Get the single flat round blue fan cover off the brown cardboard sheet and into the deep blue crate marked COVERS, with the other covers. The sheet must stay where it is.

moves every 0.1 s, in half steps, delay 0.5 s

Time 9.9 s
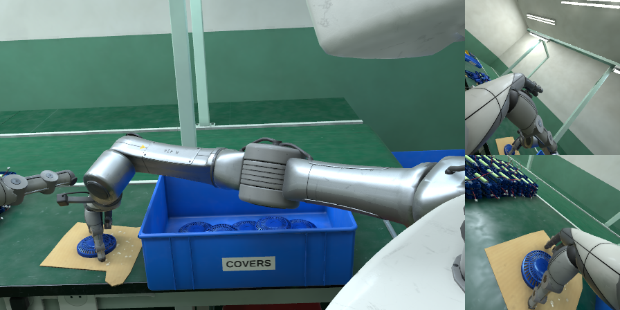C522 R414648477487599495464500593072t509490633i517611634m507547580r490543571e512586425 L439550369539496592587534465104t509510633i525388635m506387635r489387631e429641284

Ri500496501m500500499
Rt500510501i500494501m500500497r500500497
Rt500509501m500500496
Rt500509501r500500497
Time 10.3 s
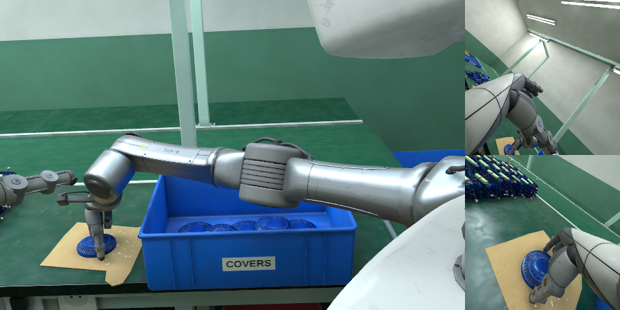C522 R414648477487599495464500593061t510497633i516601635m507547580r490543571e512586425 L439550369539496592587534465104t509510633i525388635m506387635r489387631e429641284

Rt500508501m500500497r500500497
Rt500508501m500500497r500500497
hold
R503498500t500508501m500500497r499501498
R503490500
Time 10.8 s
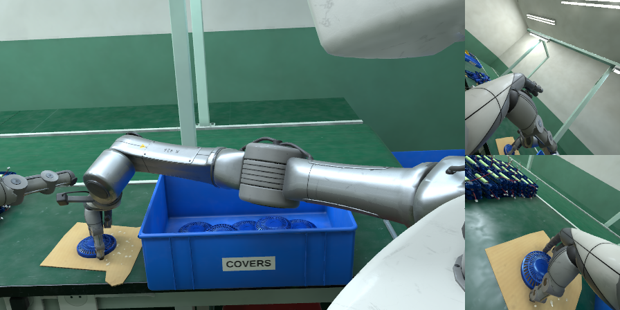C522 R414648477487599495464499593058t510498634i516599636m507547577r490543568e512586425 L439550369539496592587534465104t509510633i525388635m506387635r489387631e429641284

R506476499
R507456498
R508440499
R514426498t500506500m500501500r500501499
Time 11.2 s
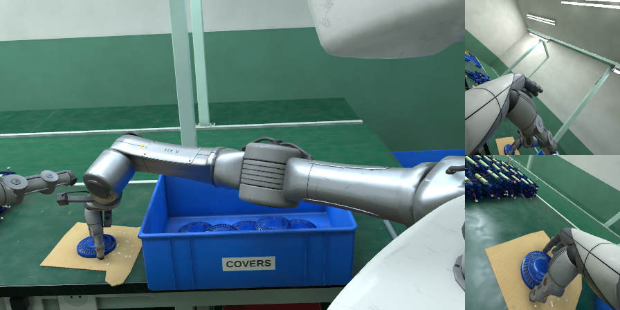C522 R414648477487599495464500593058t510499634i516599636m507547573r490544565e512586425 L439550369539496592587534465104t509510633i525388635m506387635r489387631e429641284

R523414499
R534402500t500505500
R547400500t500505501i501494501
R562404501t500506501e554474537
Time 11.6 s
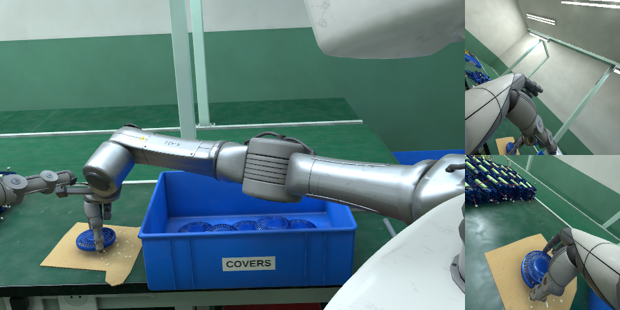C522 R415640477486599496464499593057t510500634i516599636m507547572r489545564e515583428 L439550369539496592587534465104t509510633i525388635m506387635r489387631e429641284

R575414503t499506501
R589428504t500506500i500495500
R599444503t500506500
R606462504t500506500
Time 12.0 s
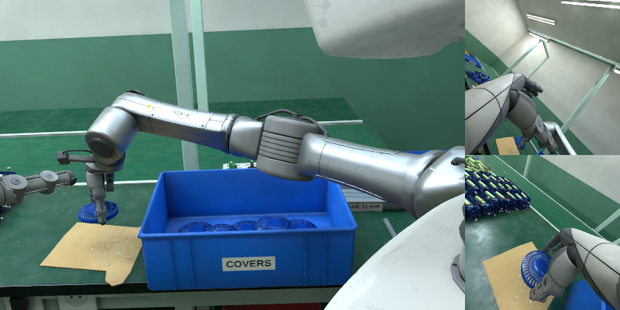C522 R421621477486599497464498593057t510500634i516600636m507548572r489545563e524576435 L439550369539496592587534465104t509510633i525388635m506387635r489387631e429641284

R611478504497502498500
R614492504
R610506502
R603518501
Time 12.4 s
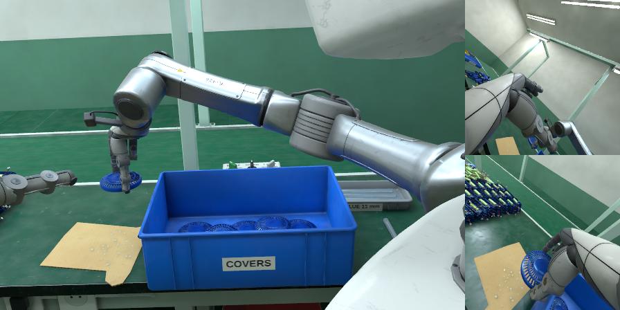C522 R439606478486599497464498593057t510500634i517599636m507548572r489545563e542572444 L439550369539496592587534465104t509510633i525388635m506387635r489387631e429641284

R585522503498500499500e576518504
R558518503
R532514501
R513506499
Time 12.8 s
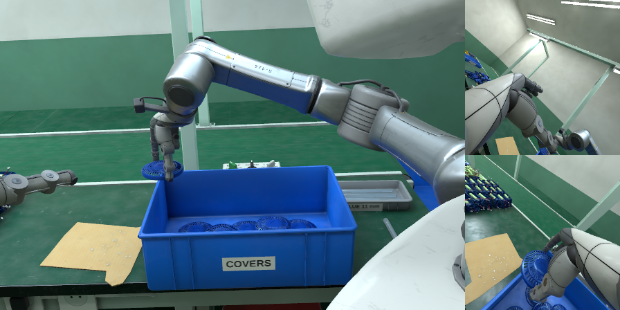C522 R462604478486599497465498594057t510500633i517600636m507548572r489545563e564572450 L439550369539496592587534465104t509510633i525388635m506387635r489387631e429641284

hold
hold
hold
hold
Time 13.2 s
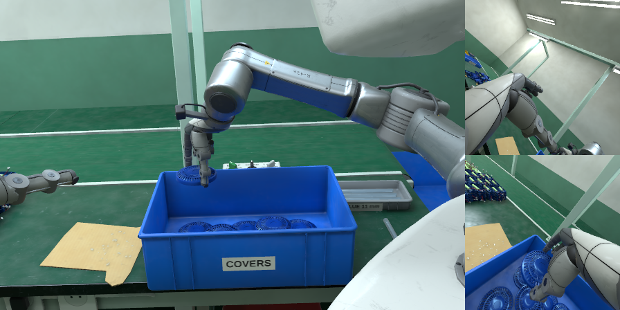C522 R475608479486599496465498594057t510500633i517600636m507548572r489545563e578574450 L439550369539497592587534465104t509510633i525388635m506387635r489387631e429641284

hold
R498496496
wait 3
R513504499
R528512499500498500500
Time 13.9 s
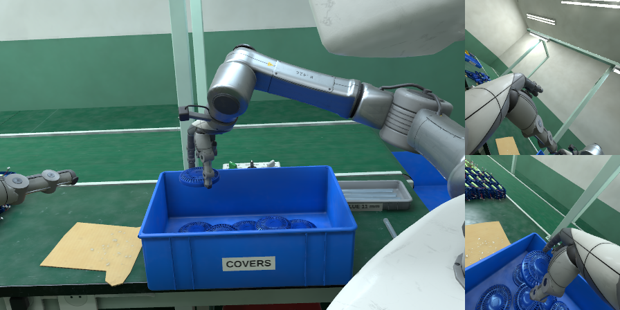C522 R476608479487599496465499594057t510500633i517600636m507548572r489545563e578574450 L439550369539497592587534465104t509510633i525388635m506387635r489387631e429641284

R550530499
R567548500
R567562500
R559568501
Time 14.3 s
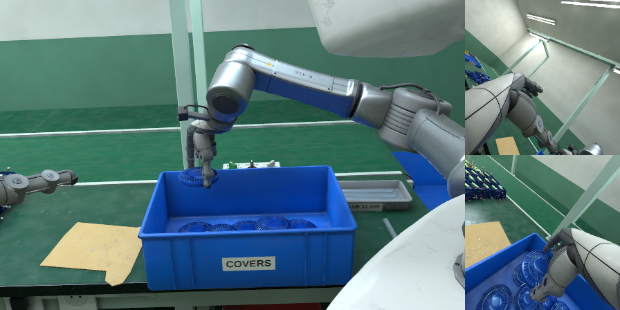C522 R475608479487599496465499594057t510500633i517600636m507548572r489545563e578574450 L439550369539497592587534465104t509510633i525388635m506387635r489387631e429641284

R546570502
R536566499
R522558497
R514550498
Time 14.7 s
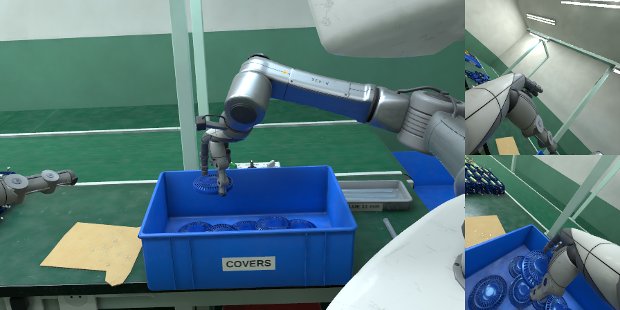C522 R487616479486599496464499593057t510500633i517600636m507548572r489545563e591577448 L439550369539497592587534465104t509510633i525388635m506387635r489387631e429641284

R508542499
R504532498
R502520497
R502512497
